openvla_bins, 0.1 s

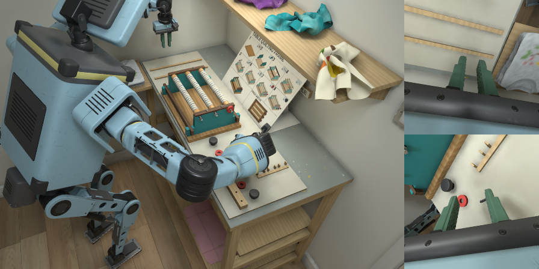R 140 48 1234, -27 5 96, 87 44 22, 44. L -177 -447 1585, -4 70 71, -91 27 -31, 20. Base. Camera 992, 3 -70 -71

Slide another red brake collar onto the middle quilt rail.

129 141 120 104 138 139 103 128 128 128 128 128 128 45 128 128 128
